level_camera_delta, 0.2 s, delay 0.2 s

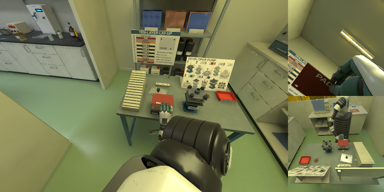R 134 573 468, 13 -9 99, -11 -99 -7, 0, tips 16 41 125, 22 53 125, 5 53 124, -12 52 122, -28 51 109. Base. Head -52 46. Camera 706, 0 72 70, 100 0 0

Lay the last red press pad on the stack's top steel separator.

R499501502500500500500t503537479i497477488m499492496r500497499
